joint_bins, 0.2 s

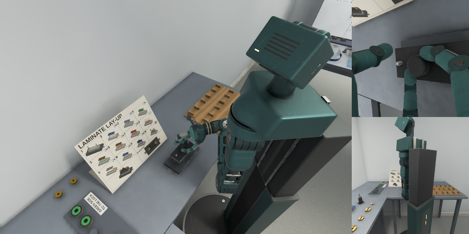R joints 98 -6 132 92 -103 125, 260 -215 101, 69 4 -72, -72 -6 -69, 38, tips 0 -35 153, 21 12 156, -20 11 155. Torso joints 710. Base. Camera 331 383 934, -5 -69 -72, -100 8 -1

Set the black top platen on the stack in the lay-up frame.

128 127 127 127 128 126 40 128 128 128 128 128 128 128 128 128 128 128 128 128
